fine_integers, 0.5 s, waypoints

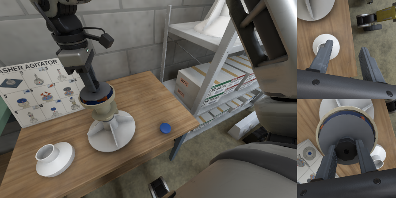R 451 -3 297, 0 0 -100, -96 27 0, 32. L 339 216 319, -12 -32 -94, -93 36 0, 46. Base. Camera 112 -37 517, 63 -32 -71, -45 -89 0
45060,-332,29691,18968,-24975,14,3235,33947,21574,31906,16059,-23418,2876,4628,0,0,0

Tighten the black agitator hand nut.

45083,-352,29640,19011,-24961,37,4587,33960,21578,31926,16058,-23419,2877,4628,-13,-6,0
